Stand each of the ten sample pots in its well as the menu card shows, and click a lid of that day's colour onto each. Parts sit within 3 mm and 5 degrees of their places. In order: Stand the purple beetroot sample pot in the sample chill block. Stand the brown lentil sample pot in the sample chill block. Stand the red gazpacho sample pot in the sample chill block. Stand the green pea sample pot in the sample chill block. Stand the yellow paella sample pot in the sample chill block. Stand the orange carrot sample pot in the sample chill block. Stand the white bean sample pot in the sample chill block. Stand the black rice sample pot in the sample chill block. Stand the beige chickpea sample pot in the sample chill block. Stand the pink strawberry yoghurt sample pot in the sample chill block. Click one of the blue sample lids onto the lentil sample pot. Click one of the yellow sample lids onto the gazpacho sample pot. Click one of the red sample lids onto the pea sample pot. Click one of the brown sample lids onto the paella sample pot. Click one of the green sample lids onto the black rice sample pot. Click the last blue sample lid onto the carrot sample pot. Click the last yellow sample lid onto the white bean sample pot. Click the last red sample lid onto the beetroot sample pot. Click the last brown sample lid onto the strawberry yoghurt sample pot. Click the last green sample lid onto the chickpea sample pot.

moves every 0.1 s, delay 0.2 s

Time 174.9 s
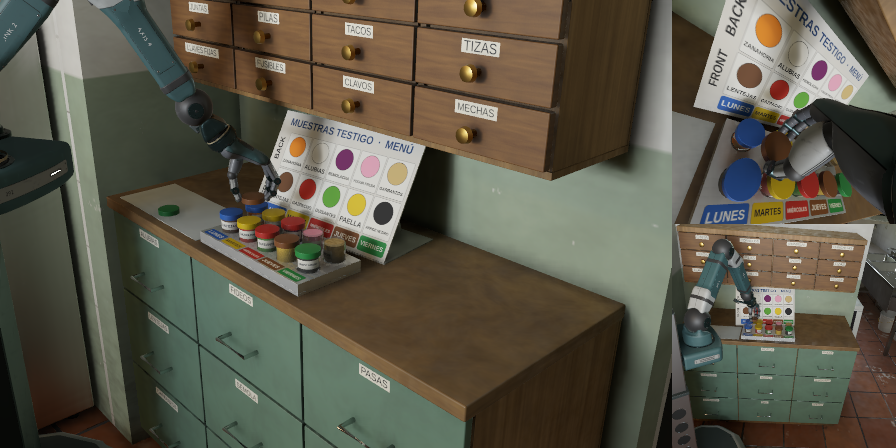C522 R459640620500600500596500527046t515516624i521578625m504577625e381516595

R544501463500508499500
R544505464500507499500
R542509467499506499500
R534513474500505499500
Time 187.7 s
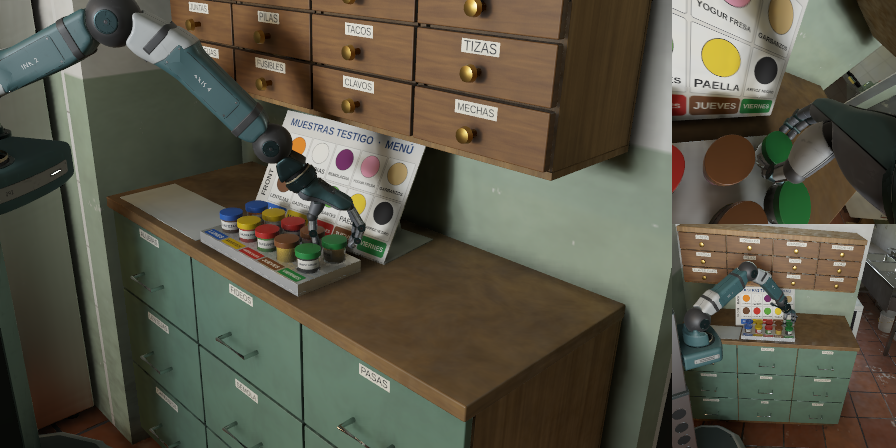C522 R502650583501600503600499495056t515511624i521582625m504582625e405541579

R478464500i500506500
R466465500
R457470500
R450475500
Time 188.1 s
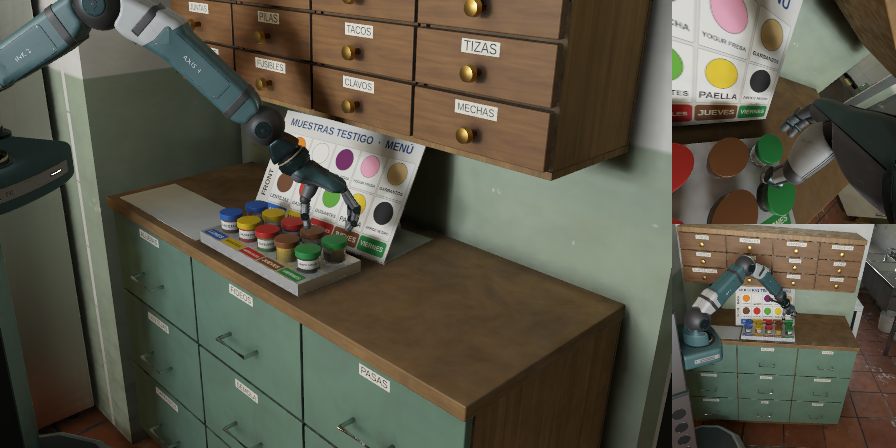C522 R498639584501600504600499495068t515505624i521589625m504589625e399532580

R448478500
R448480500
R450482501
R458486501
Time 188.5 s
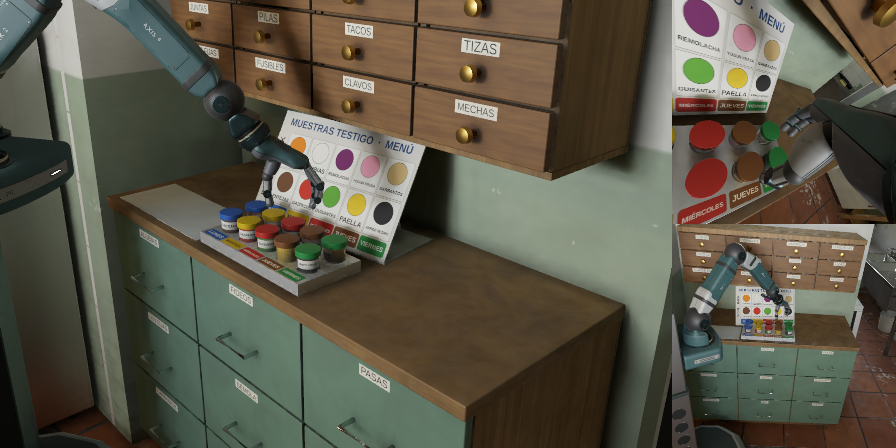C522 R478628583502600503600498495070t515504624i521589625m504589625e384516580

R469490500
R483495500
hold
hold
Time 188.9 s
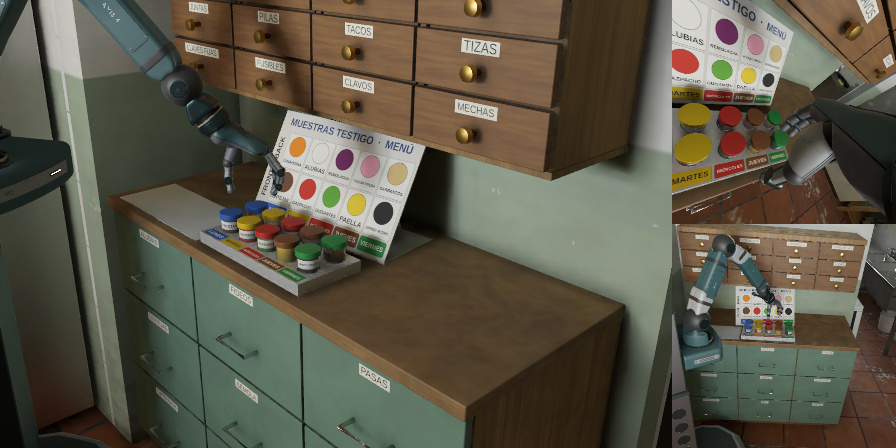C522 R461622584502600503600498495070t515504624i521589625m504589625e370507580

hold
hold
hold
hold
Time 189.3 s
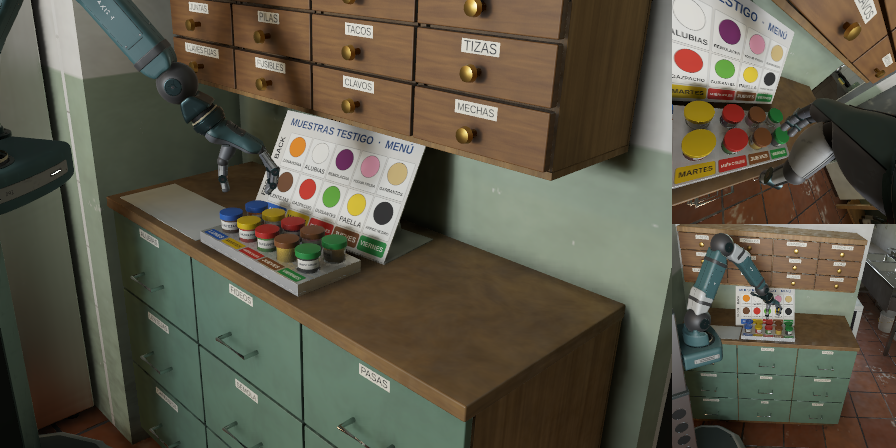C522 R460622584501600504600499495070t515504624i521589625m504589625e368506580

hold
hold
hold
hold
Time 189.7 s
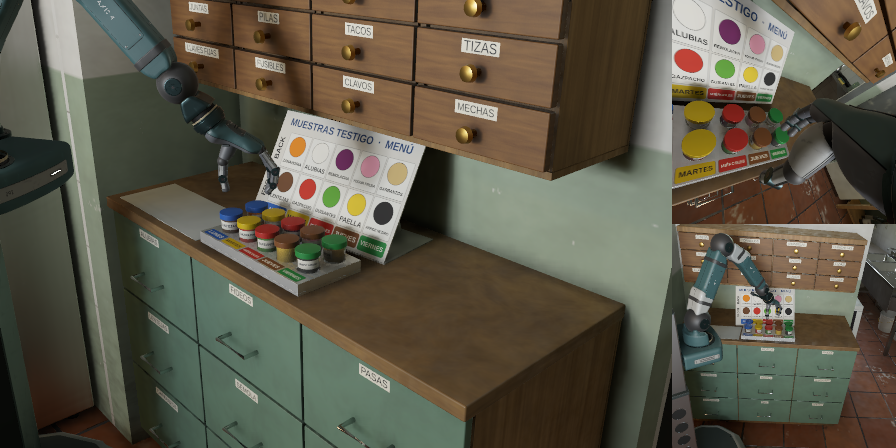C522 R460621584501600504600499495070t515504624i521589625m504589625e368506580

hold
hold
hold
hold
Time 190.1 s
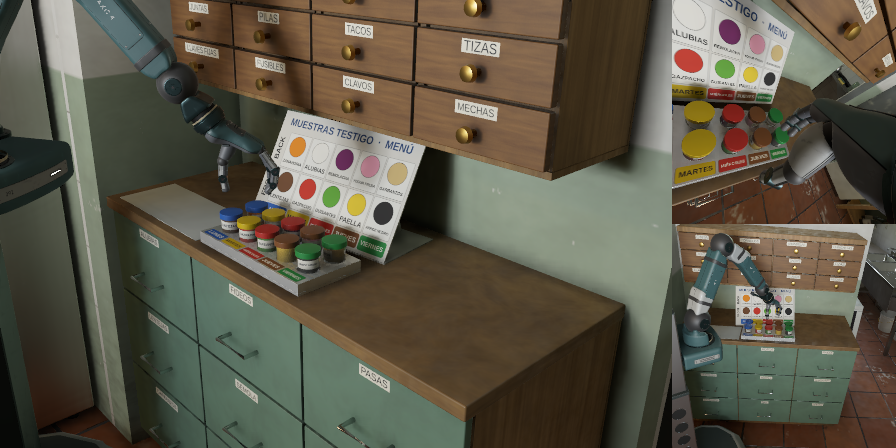C522 R460621584501600504600499495070t515504624i521589625m504589625e368506580

done
